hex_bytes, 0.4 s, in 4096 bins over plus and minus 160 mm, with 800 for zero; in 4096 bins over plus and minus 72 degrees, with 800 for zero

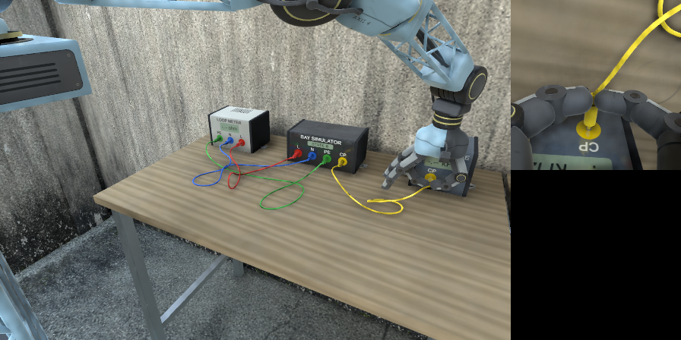R 433 453 733, 0 100 8, -91 -3 42, 1, tips 0 -15 159, 30 101 173, 0 9 160, -30 103 173. Camera 489, -2 46 89, 100 5 0

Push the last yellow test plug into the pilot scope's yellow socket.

7D38037FA7FF8007FDFFF8008327DA8008517DF8007AE7CB8008357E2
